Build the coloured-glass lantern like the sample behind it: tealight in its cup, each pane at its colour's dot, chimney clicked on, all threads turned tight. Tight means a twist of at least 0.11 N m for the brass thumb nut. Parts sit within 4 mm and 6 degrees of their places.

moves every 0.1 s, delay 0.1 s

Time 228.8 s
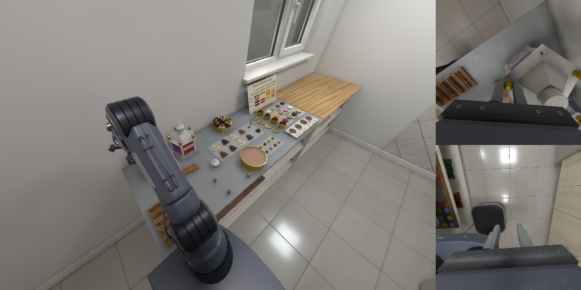C546 R612622228500600500567500426036e563539172 L399662368500600500504500600018e445554327 E547546

L501500499500561500500
L501500499500562500500
L501500499500563500500
L501500499500562500500e489500491
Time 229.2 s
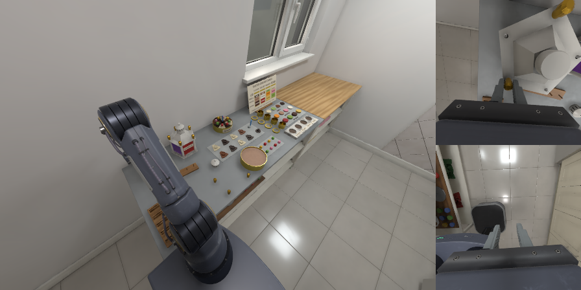C546 R612622228500600500567500426036e563539172 L399662368500600500579500562018e442554324 E547546

L501500499500563500500
L500500499500563500500
L501500499500562500500
L501500500500562500500
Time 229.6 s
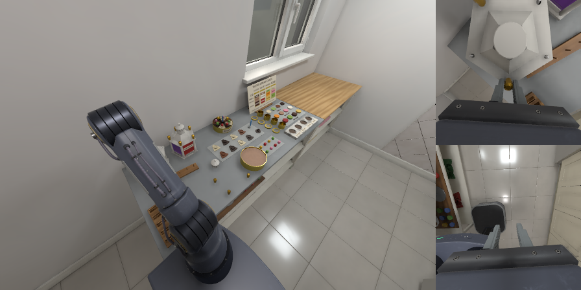C546 R612623228500600500567500426036e563539172 L399662368500600500599500490018e438554321 E547546

L501500500500561500500
L501500500500563500500
L501500499500563500500
L501500499500562500500e489504490
